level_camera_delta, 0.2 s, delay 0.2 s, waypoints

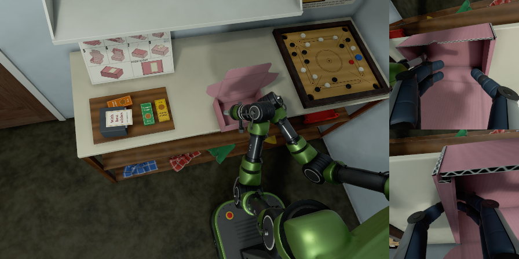R 441 1107 575, -8 94 33, -97 1 -25, 3, tips 0 -11 145, 12 10 146, -12 10 146. L 289 1012 489, 20 89 40, -98 19 6, 49, tips 0 40 145, 12 -26 146, -12 -26 146. Base. Camera 1900, 8 93 37, 100 -9 0

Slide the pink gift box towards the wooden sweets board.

R436501534500499501497t500523487i500482492m500482492 L395501495486483520506t500498500i500490501m500490501 B500500500
